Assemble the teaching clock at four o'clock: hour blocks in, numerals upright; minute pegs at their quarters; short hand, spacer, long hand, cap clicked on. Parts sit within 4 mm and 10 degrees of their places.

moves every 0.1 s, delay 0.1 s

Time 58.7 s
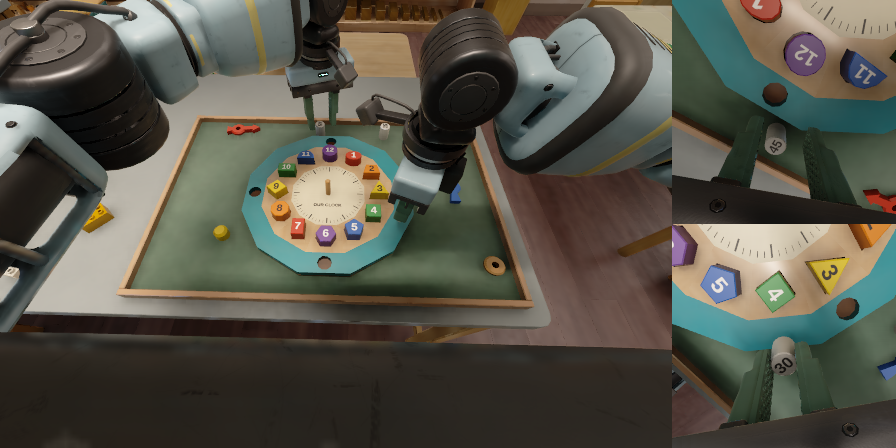C560 R526586303500600500549500587020e601545288 L493590362500600499403500475035e446534300 E501560

R470500484499546501500 L496504512501518500500
R470500484499547501500e473499510 L498503507501510501500
R470500483500548501500e472499509 L500502503
R470500483500548501500e472488509 L500501501500501500500
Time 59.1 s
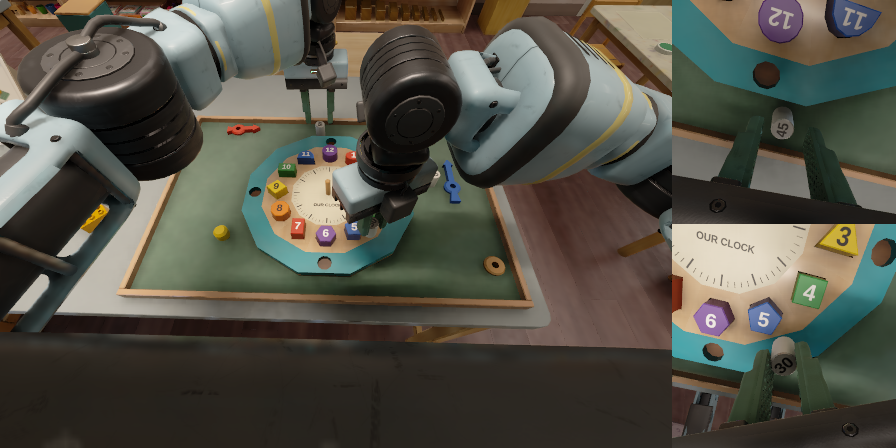C560 R513586296500600500594500535020e589546293 L492592366500600500400500499035e454536299 E501560

R471500484499546500500e473485508
R472499485499543501500e472492506
R477501487500536501500e475499504
R483504490500528500500e482502503
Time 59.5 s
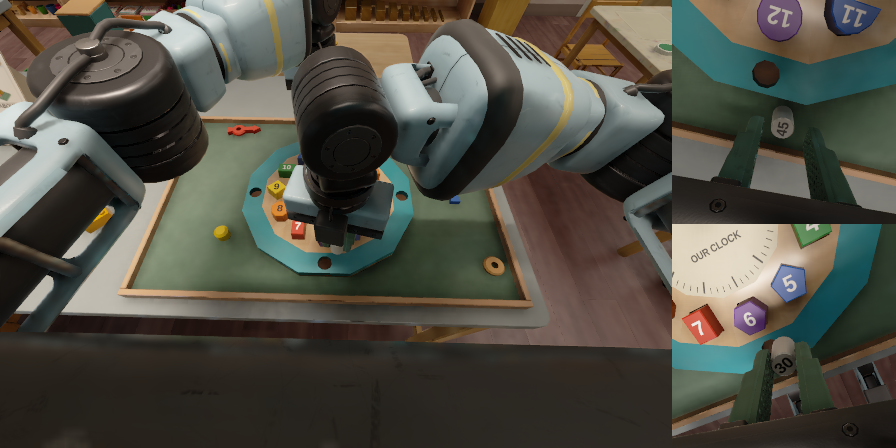C560 R500586289500600500595500469020e577543296 L492592367500600500400500499035e455536298 E501560

R489508494499518501500
R495512497500509501500
R498512499
R499509500500501500500
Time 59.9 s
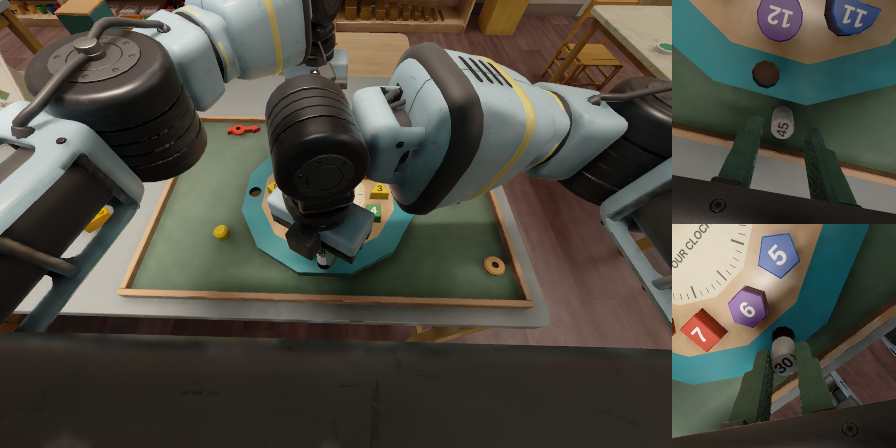C560 R496590287500600500585500448020e572544297 L492592366500600500400500499035e455536298 E501560

R500505500
hold
hold
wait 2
R501501501500500499500 L500502499
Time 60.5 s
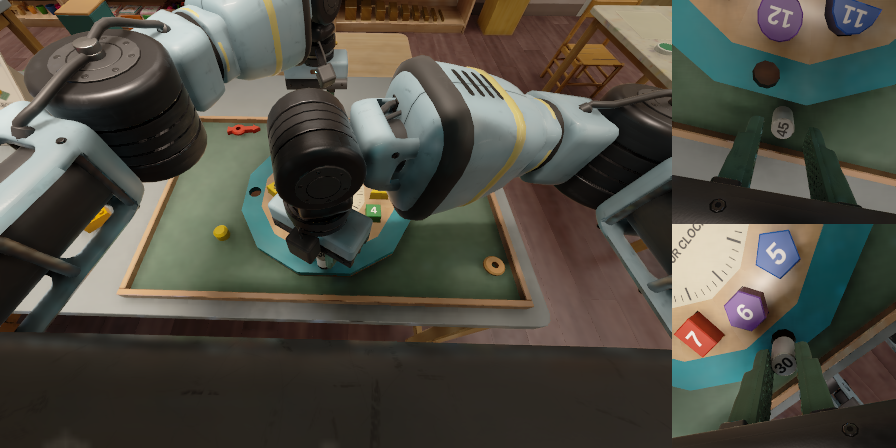C560 R496592287500600500585500448020e571546297 L492592366500600500400500499035e455536298 E501560

R501503502 L501504499500499500500
R500506501 L500508499
R500508500 L500510500
R500509500 L500511500
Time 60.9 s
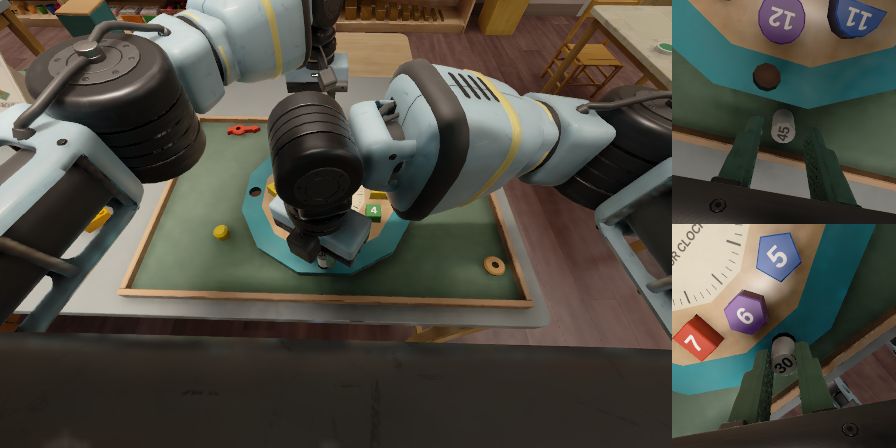C560 R496593287501600500585499448020e571547297 L492594366500600500400500498035e454537299 E501560

R500509500 L501511500
L500507500
R500502500500500500510 L500503500500500500479
hold
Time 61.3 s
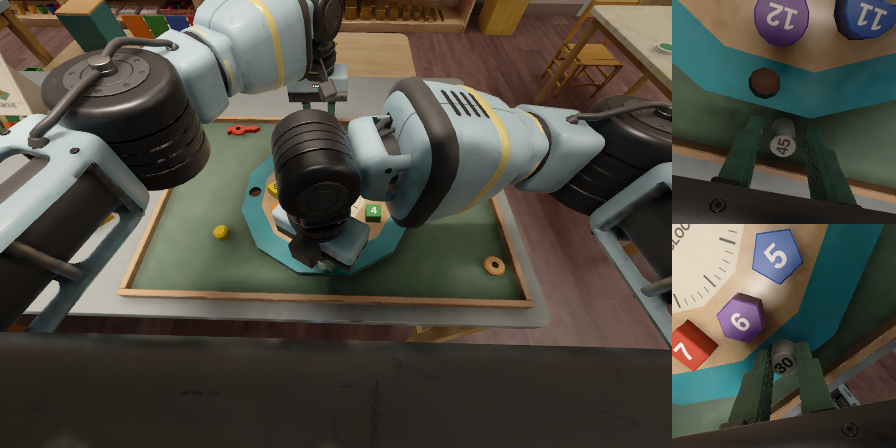C560 R496596287501600500585499448020e571548296 L492598366500600500400500498035e455540298 E501560

hold
hold
L500499500
R500496500 L500496500
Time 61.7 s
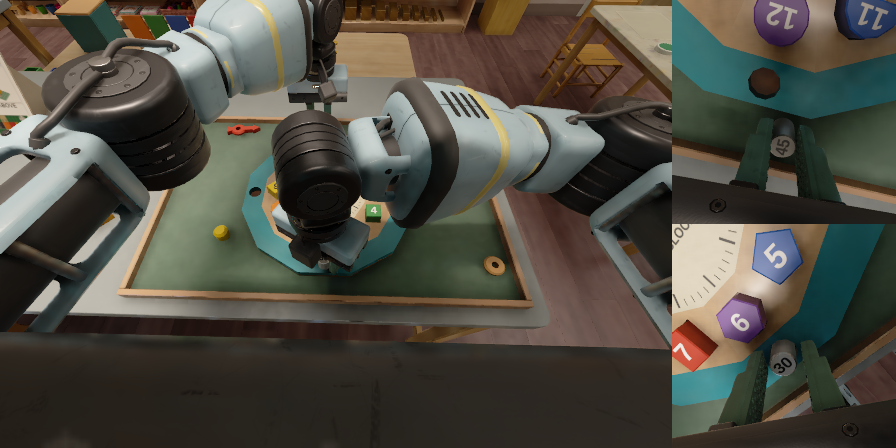C560 R496597287501600500585499448030e571549296 L492598366500600500400500498020e455540298 E501560

R500492500 L499491500
R501487500 L499481500
R502484502500499500505 L499474499500498500500
R508488507500495500500 L496475492500492500500
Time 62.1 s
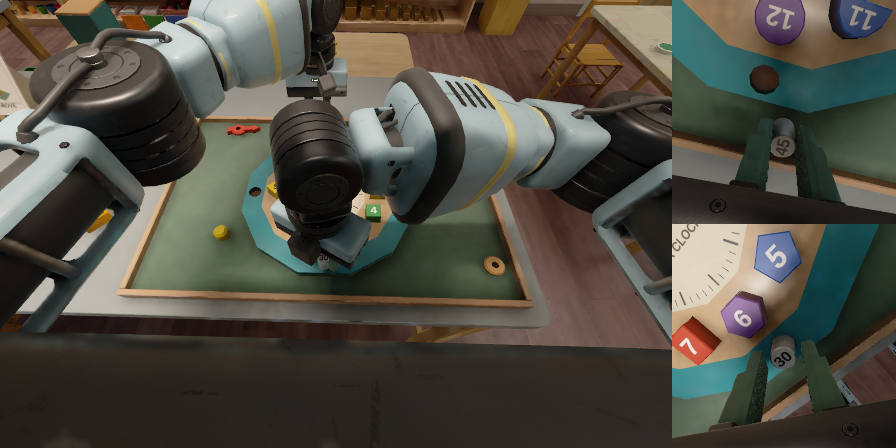C560 R496593287501600500585499448030e572547296 L491594366500600500400500498020e454537299 E501560

R515495513500491500500 L490482485500485500500e458484505
R522499518500488500500 L484490479500478500500
R526500522500485500500 L482497473499473500500
R527500524500484500500 L481500471499471500500
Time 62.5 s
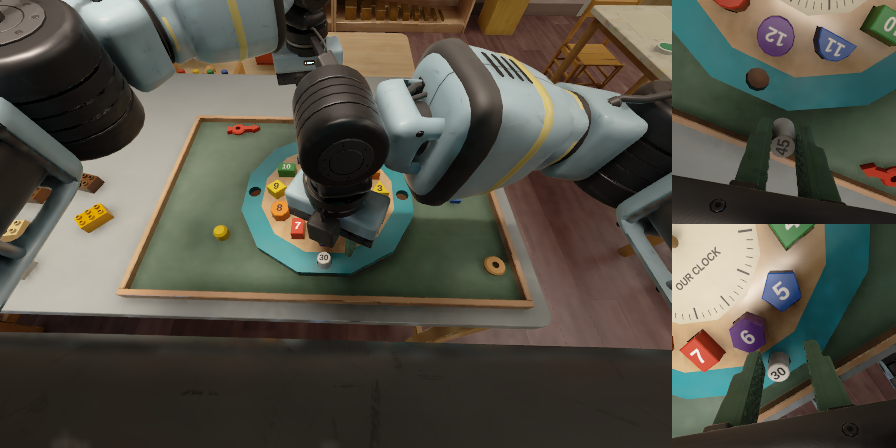C560 R502590292500600500591500458035e578545296 L488585360500600501403500477020e438531300 E501560

R531500527500482499500e529495492 L478500467499467500500
R536500530500479499500e532494490 L475500463499462500500
R538500532500477500500 L473500459500458500500
R540501534501476500500 L471501457500457500500e452493484
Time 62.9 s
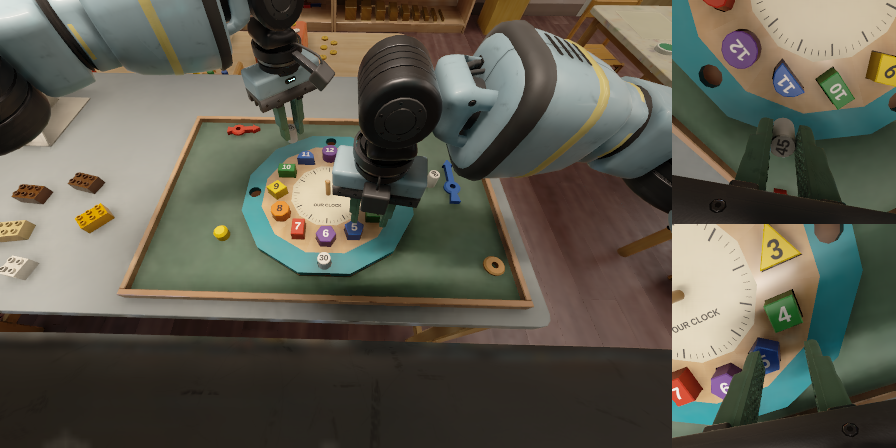C560 R516590304500600499599500485035e591544292 L478585346500600501426500433020e417529298 E501560

R542500536501475499500 L472501459499458499500e456493482
R544500537500474499500 L475501462499462499500
R543501536500475499500 L480501470499469500500
R538504532501477500500 L488502482499481500500
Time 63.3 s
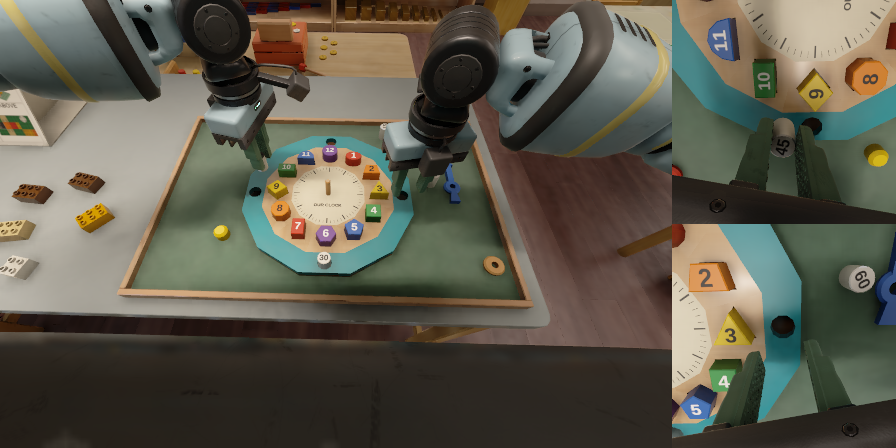C560 R534590320500600499597500523035e603543287 L466586328501600501478501402020e398527291 E501560

R529505525501482500500 L494506492499491500500
R518505515500489499500 L498512497
R508503507500495499500 L499514499
L500511500
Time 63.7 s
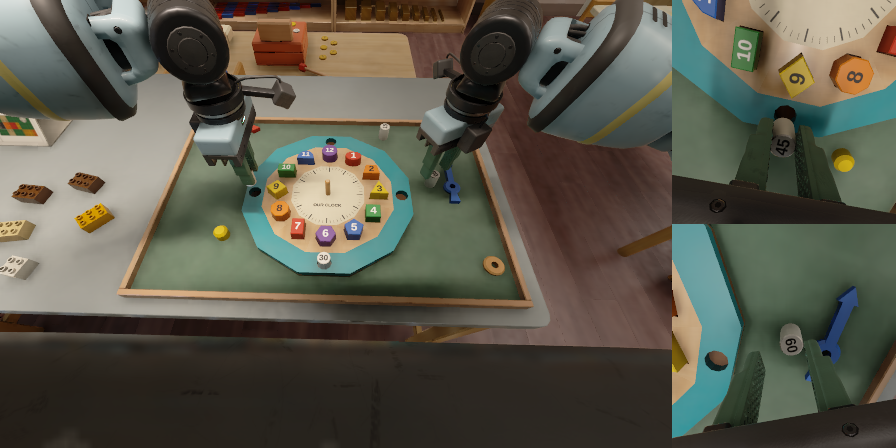C560 R547592330500600500588500547035e608543284 L463588323500600500497500400020e393528288 E501560

L500506500
R500500500
L500501500
hold
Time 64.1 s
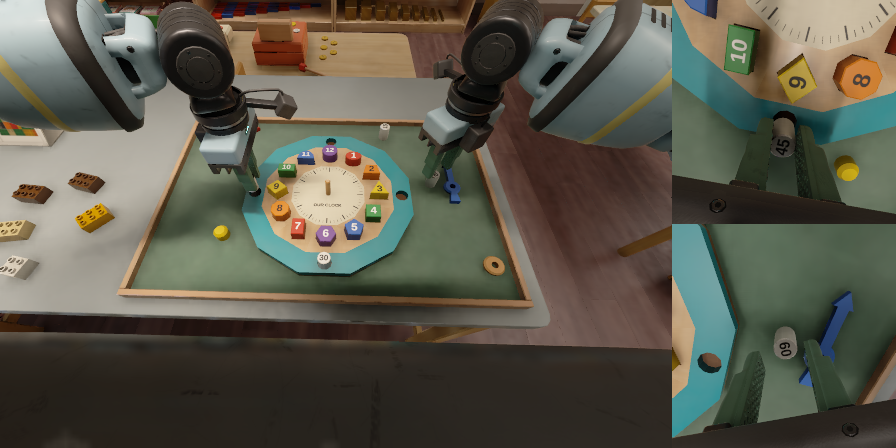C560 R548592331500600500587500548035e608543284 L463591323500600500497500400020e394530288 E501560

hold
R501502501500501500500 L501501499500499500500
R501505501500503500500 L501503499
R501508501 L501506499
R500510500 L500509499
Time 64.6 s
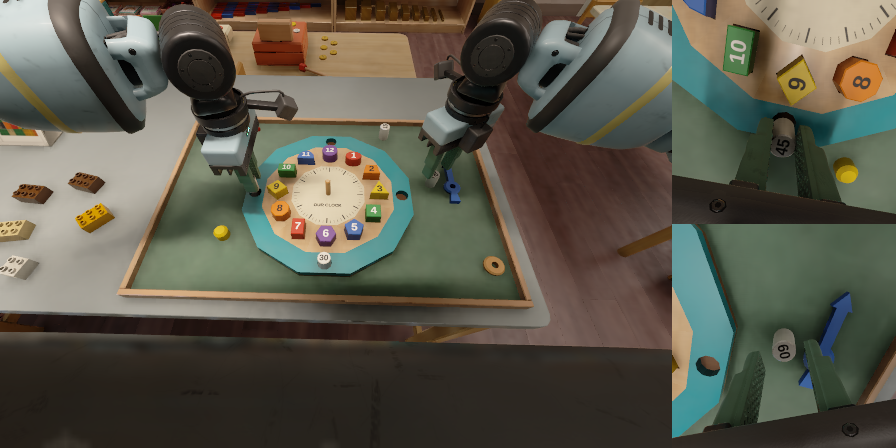C560 R548593331500600500589500547035e608544284 L463592323500600500497500400020e394530288 E501560

R500512500 L500510500
R500511500 L500509501e502499501
R500507500 L500505500e502498501
R500503500500500500479 L500502500500500500510
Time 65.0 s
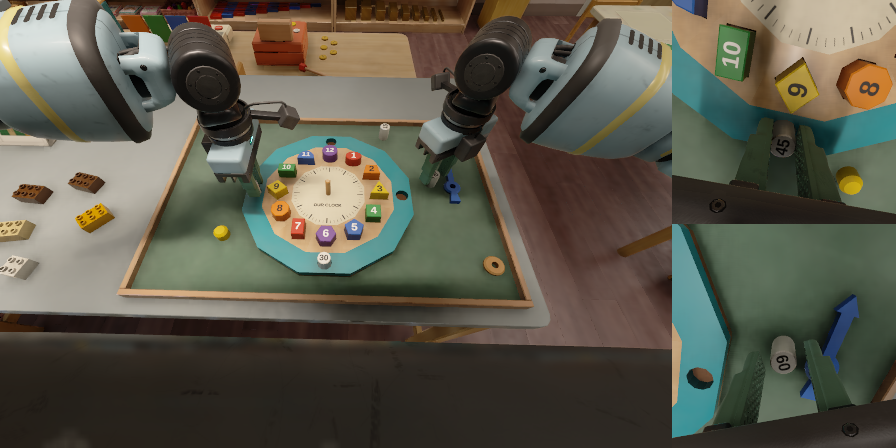C560 R548598331500600500589500546035e608546284 L463596323500600500497500400020e394532289 E501560

hold
hold
hold
hold
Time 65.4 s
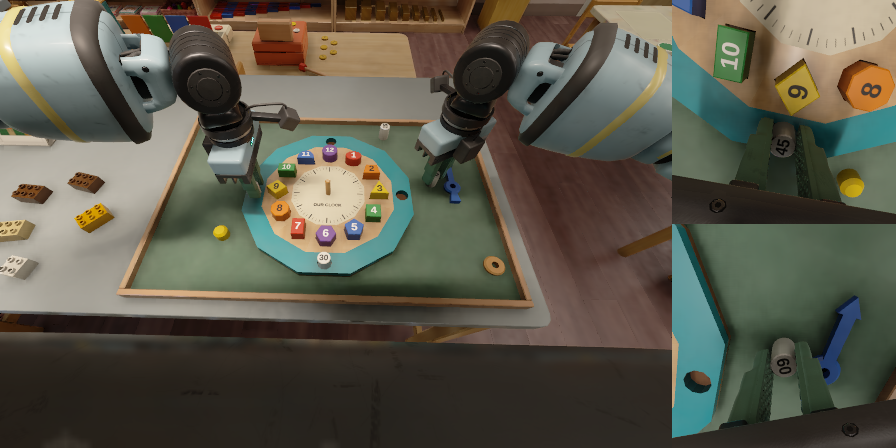C560 R548598331500600500589500546020e608547284 L463596323500600500497500400020e394531289 E501560

hold
hold
hold
R500499500 L500499500
R500496500 L500496500
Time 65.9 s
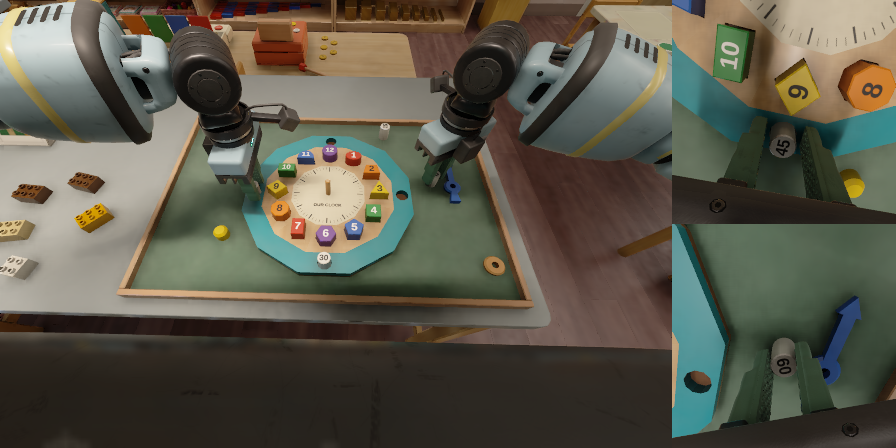C560 R548598331500600500589500546020e608546284 L463597323500600500497500400030e394531289 E501560

R499491500 L500492500
R497481501500498500500e499487502 L500486500
R493474503500496500500 L499483502500500500508
R483475508500490500500 L496488509500498500500
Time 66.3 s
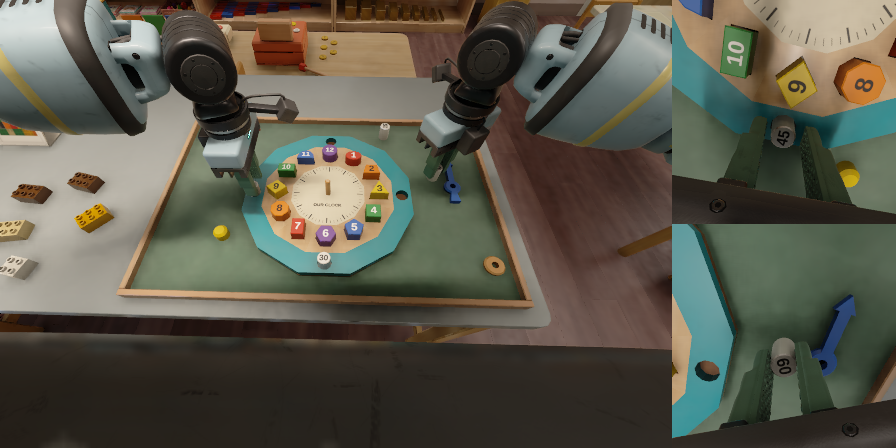C560 R547592332500600500588500548020e608544284 L463592323500600500497500400030e394530288 E501560

R471482514500483500500 L492495518500496500500
R459490521500476500500 L486499532500493500500
R452497525500471499500 L481500543500491500500
R449500526500469499500 L479500549500489500500e512502507
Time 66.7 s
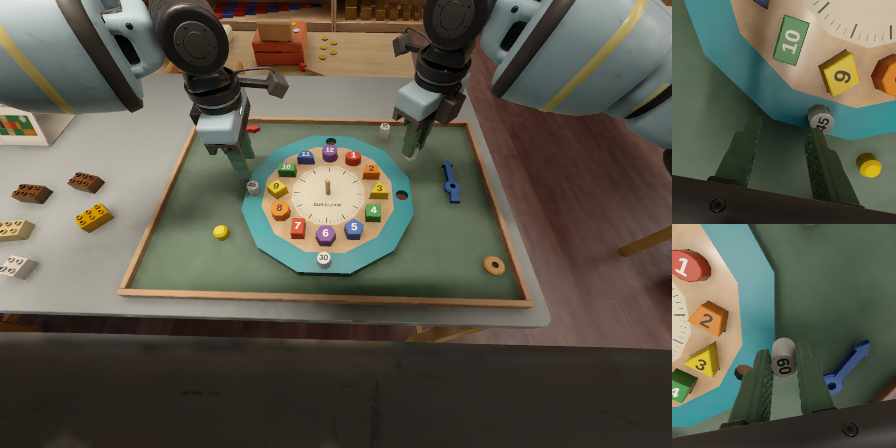C560 R533586339500600499570501571020e596540291 L458590334500600500506500400038e395529289 E501560

R448501525501469500500e442494514 L478500552500488500500e517500510
R450501525501470500500 L477500552500489500500e523503512
R452500525501471500500 L478500550501489501500e527504512
R458503521501475500500 L481504545501490501500e530505511
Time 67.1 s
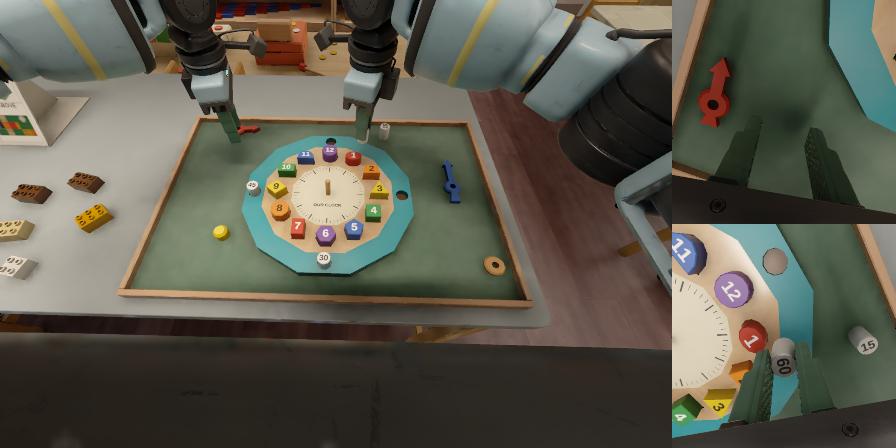C560 R511586350500600499531501595020e570537297 L448589356500600499522499403038e402530293 E501560

R465503518501479500500 L484504538501492500500
R478509512501486500500 L490506524501495500500
R489513506501493500500 L495505513501497501500
R497513503
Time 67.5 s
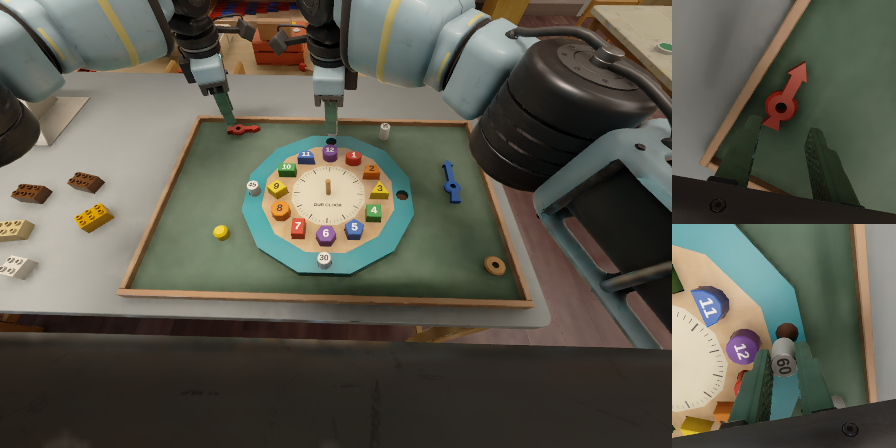C560 R498588356500600500504500600020e546536296 L443592370501600500532499405038e415533297 E501560

R499508501
R500504500
hold
hold
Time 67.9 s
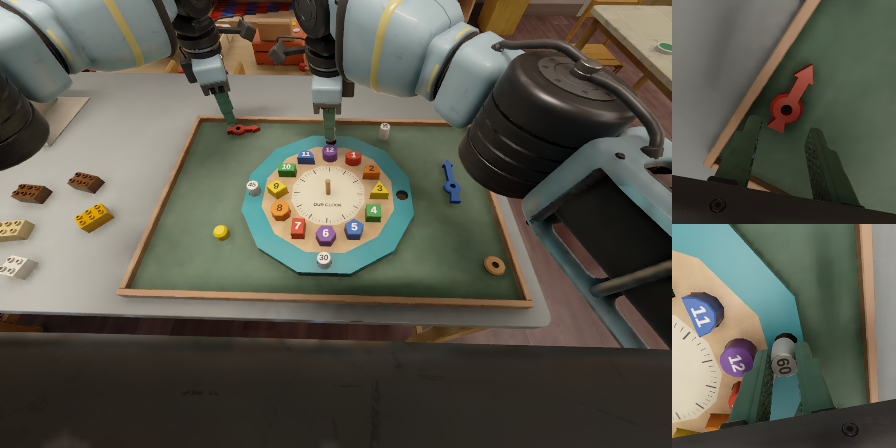C560 R497591357500600500503500600020e544538295 L442592371500600500533500406038e416534298 E501560

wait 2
R500501501
R500503501500499500500
R500506501
R501508501
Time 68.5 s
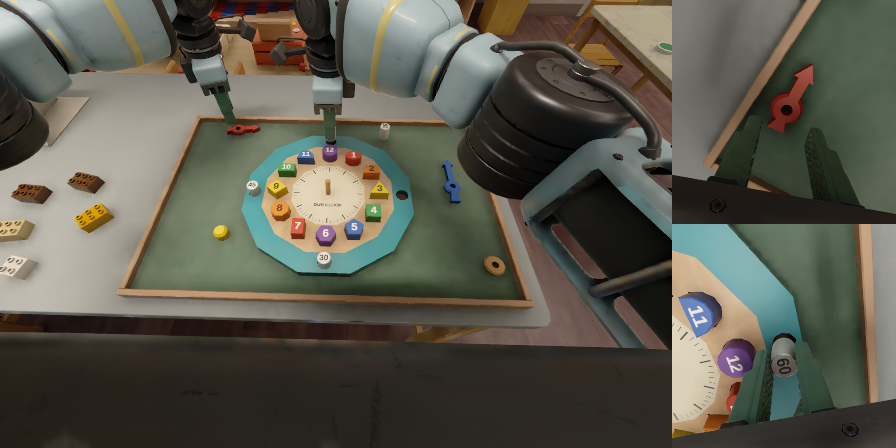C560 R497592357500600500503500600020e543539295 L442592371500600500533500406038e416534298 E501560

R500509500
R500509500
R500506500
R500503500500500500510
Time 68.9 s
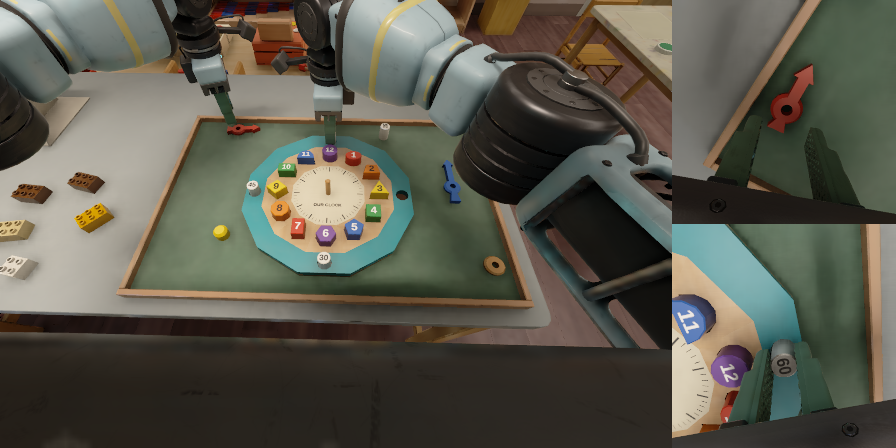C560 R497596357500600500502500600020e543541295 L442592371500600500533500406038e416534298 E501560

hold
hold
hold
R500499500
R500496500
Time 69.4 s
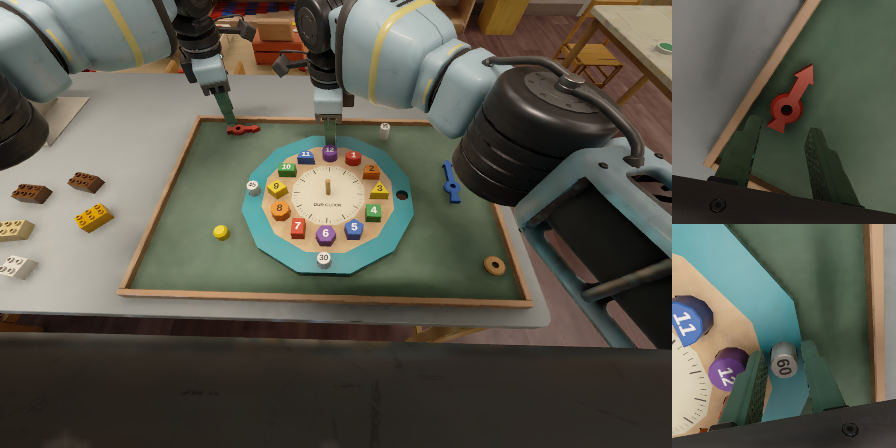C560 R498597357500600500502500600030e543541295 L442592371500600500533500406038e416534298 E501560

R500492500
R501487500
R503484501500500500505
R511488503
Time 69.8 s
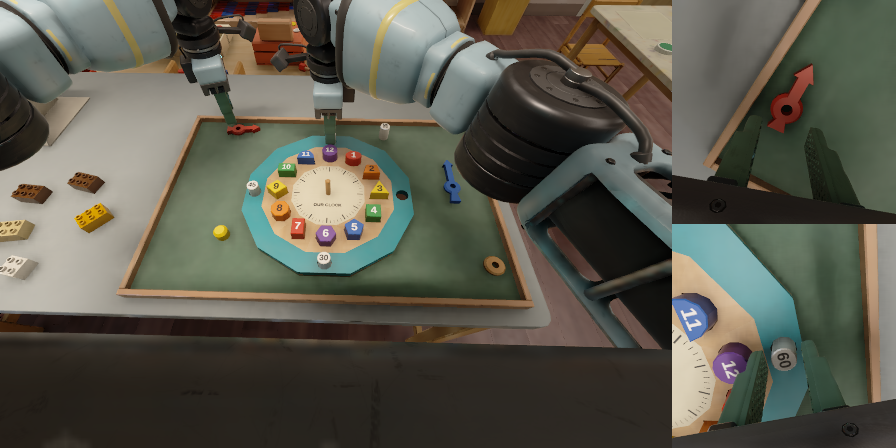C560 R498593357500600500502500600030e543540295 L442592371500600500533500406038e416534298 E501560

R523494506500499500500
R538499511
R549501514500498500500e534499505
R550503513e533500504
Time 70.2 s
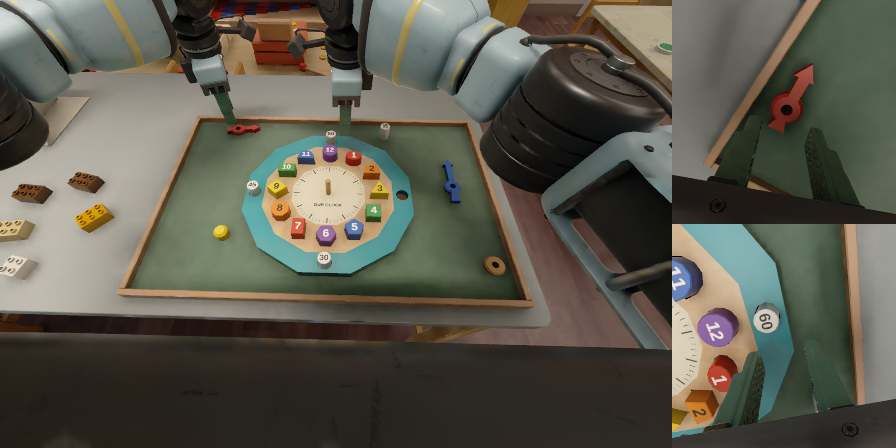C560 R508590360500600500501500600035e551538297 L442592371500600500533500406038e416534298 E501560

R544504512500498500500e527500501
R529505508
R515504504
hold
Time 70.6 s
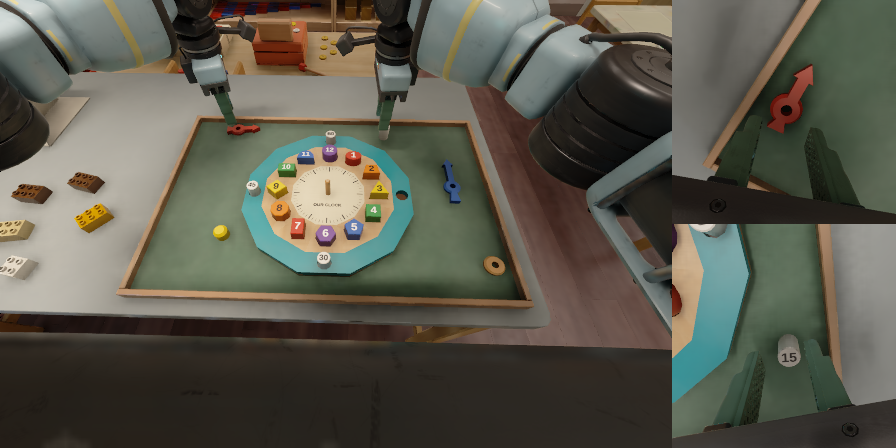C560 R526591365500600500499500600035e563538298 L442592371500600500533500406038e416534298 E501560

hold
R500500500
hold
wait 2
R500502501500499500500
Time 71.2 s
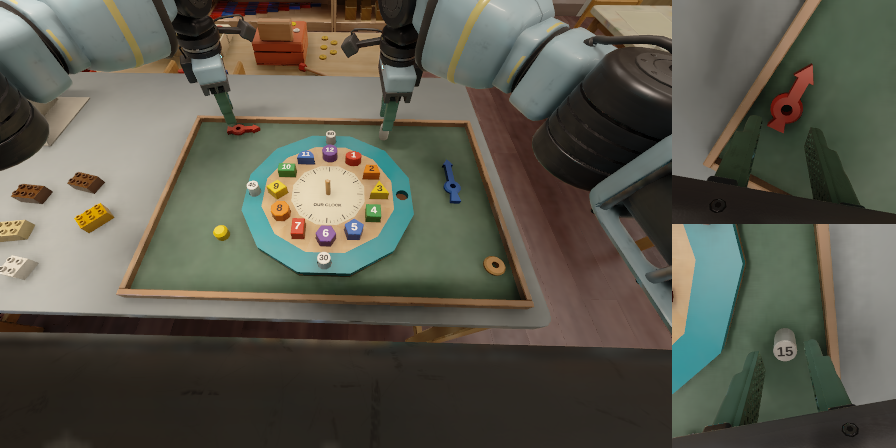C560 R527592365500600500499500600035e564539298 L442592371500600500533500406038e416534298 E501560

R501504501
R501507501
R501509500
R500511500
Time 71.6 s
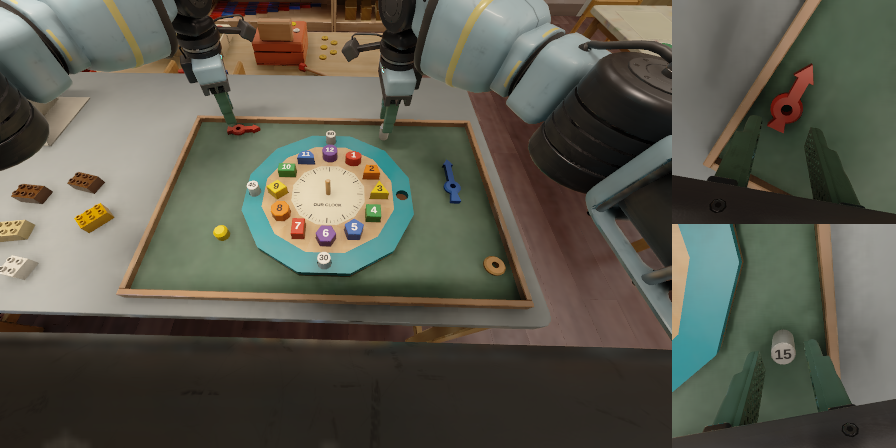C560 R527594366500600500498500600035e564540298 L442592371500600500533500406038e416534298 E501560

R500511500
R499507500
R500502500500500500479
R500500500
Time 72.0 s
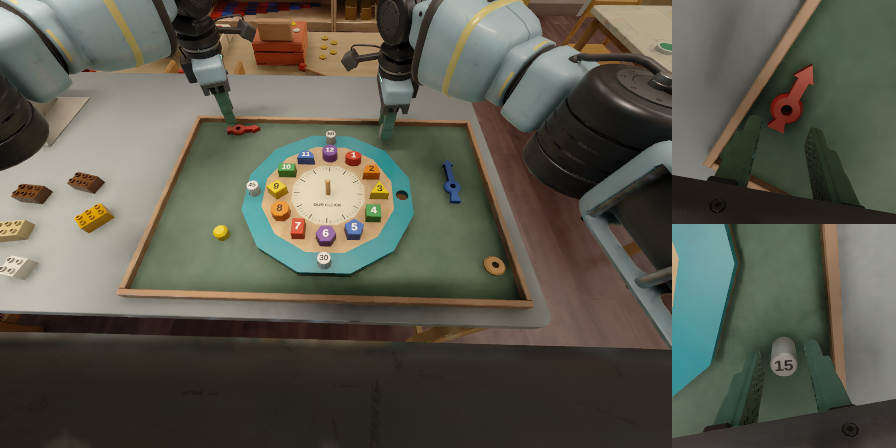C560 R527598365500600500498500600035e563542297 L442592371500600500533500406038e416534298 E501560

hold
hold
hold
hold
hold
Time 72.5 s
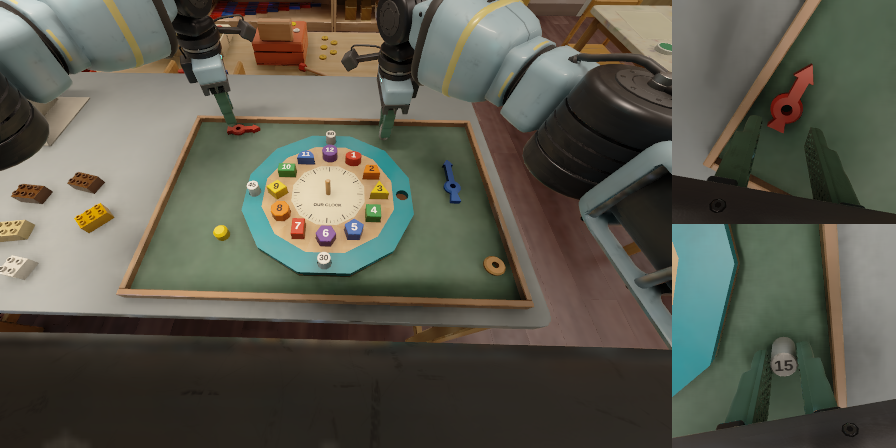C560 R527598365500600500498500600020e563542297 L442592371500600500533500406038e416534298 E501560

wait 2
R500496500
R500492500
R500485498500502500500
R501481495500505500500
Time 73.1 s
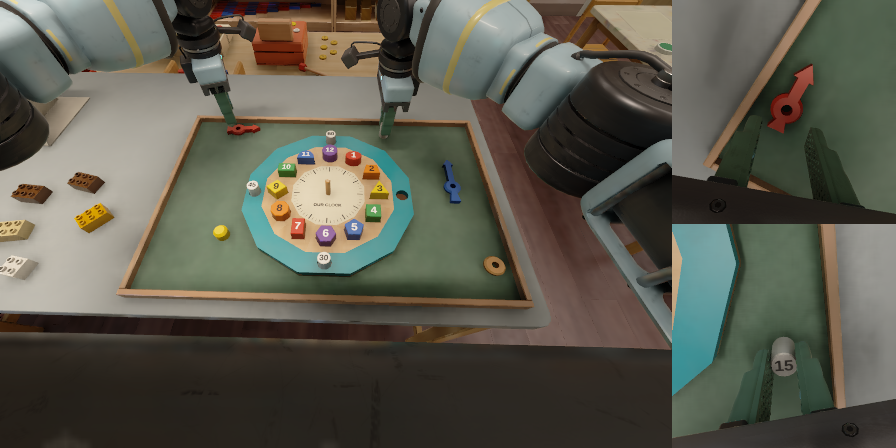C560 R527596365500600500498500600020e564541297 L442592371500600500533500406038e416534298 E501560

R502486487500512500500
R502493477500521500500
R503498468500529501500e539501495
R504499462499535501500
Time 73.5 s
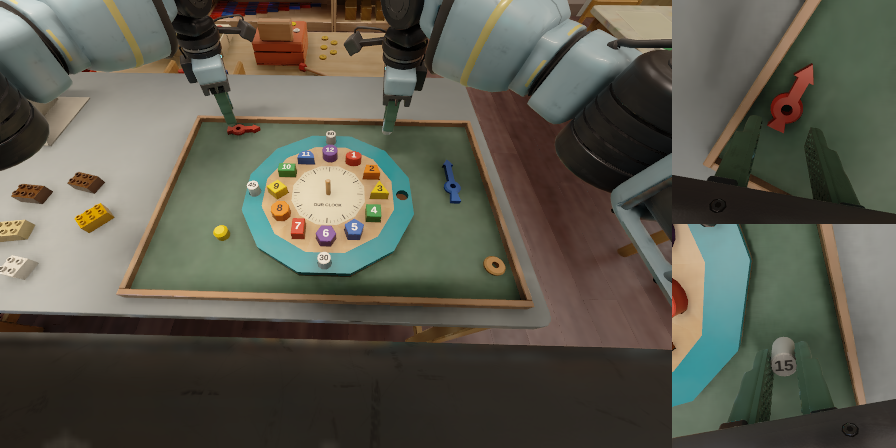C560 R528590360501600501516499599020e572540297 L442592371500600500533500406038e416534298 E501560

R504500459499538501500
R503500457499540501500
R503500456499541501500e529505490
R504501456499541501500e528502489
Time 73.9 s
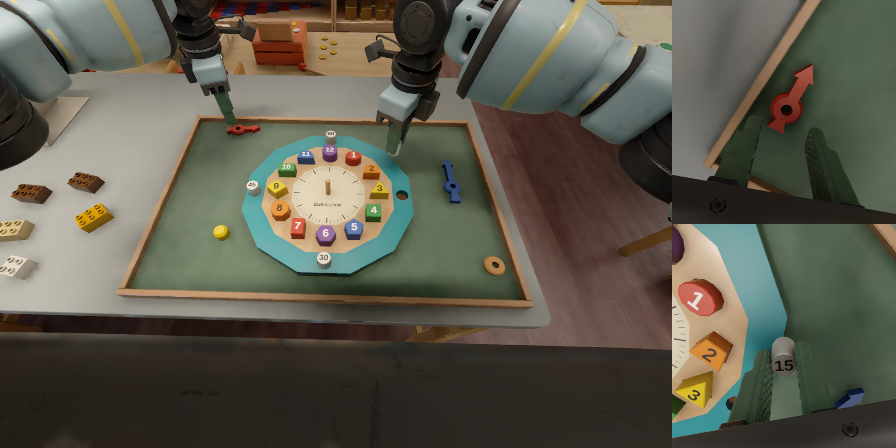C560 R530590342500600501566499575020e589541293 L442592371500600500533500406038e416534298 E501560

R504501459499538501500
R503502465499532501500
R502503474499524500500
R501503485499514500500
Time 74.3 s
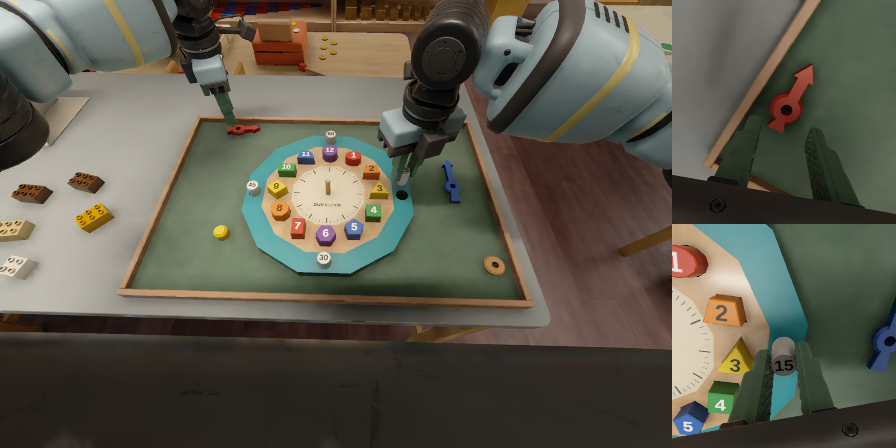C560 R531591325500600501596500528020e599543289 L442592371500600500533500406038e416534298 E501560

R500502494499506500500
R500501499500502500500
R500501500
hold
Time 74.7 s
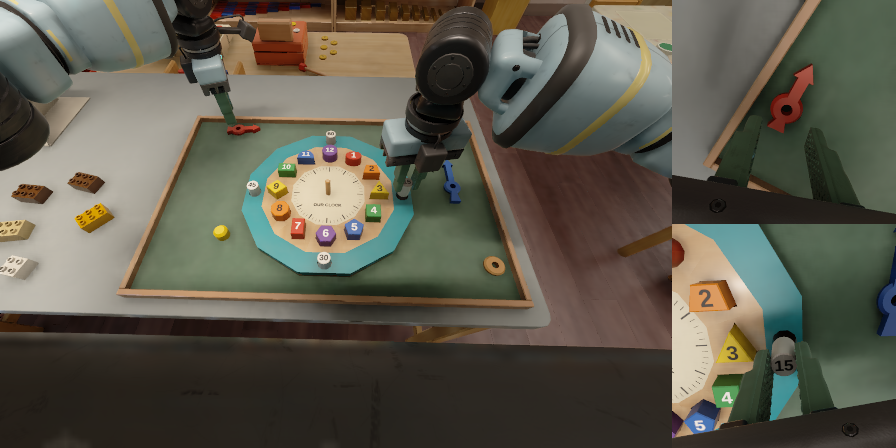C560 R532591321500600500599500515020e601544288 L442592371500600500533500406038e416534298 E501560

hold
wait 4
R501501501 L500502500
R501503501500501500500 L500504500
R501505500 L500508500500501500500
